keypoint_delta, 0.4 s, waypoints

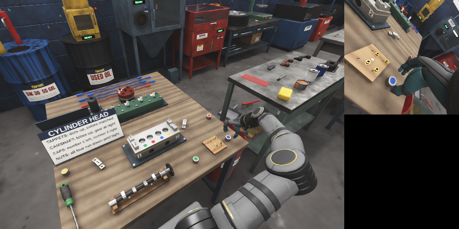R 299 636 589, 0 100 0, -55 0 84, 41, tips 13 12 104, 20 66 105, 5 66 105. Base. Camera 697, 0 65 76, 100 0 0

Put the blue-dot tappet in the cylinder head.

R499539506503499497498499505t500500500i500500500m500500500 B500500500
